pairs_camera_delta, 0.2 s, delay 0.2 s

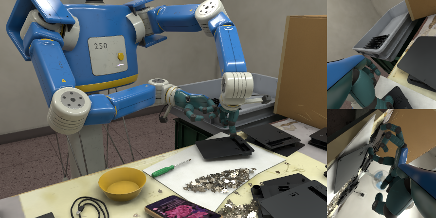R 126 28 825, 21 49 -85, 97 -19 13, 5, tips 18 32 107, 18 62 108, 6 43 74. L 212 74 937, 8 92 39, 12 38 -92, 39, tips 15 -10 115, 15 -84 115, 6 -44 74. Base. Camera 1155, 0 -94 -33

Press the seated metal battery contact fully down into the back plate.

R: position x=+0 y=+0 z=+0 grip=-1 thumb thumb_x=+0 thumb_y=+0 thumb_z=+0 index index_x=+0 index_y=+0 index_z=+0 middle middle_x=+0 middle_y=+0 middle_z=-1 | L: position x=+0 y=+0 z=+0 grip=-1 thumb thumb_x=+1 thumb_y=-1 thumb_z=+0 index index_x=+0 index_y=+0 index_z=+0 middle middle_x=+0 middle_y=+0 middle_z=+0 | base forward=+0 left=+0 turn_left=+0.0
